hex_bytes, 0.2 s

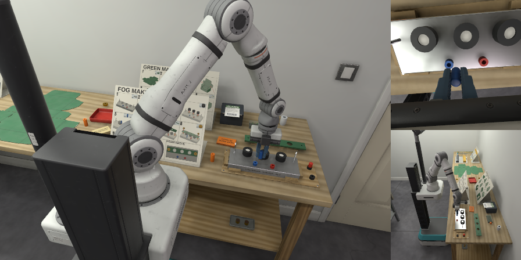R 283 638 757, 0 100 -1, 98 0 -20, 15. Base. Camera 734, 2 57 82, 100 -3 0

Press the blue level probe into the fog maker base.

7FD786852800800800FFA800800800
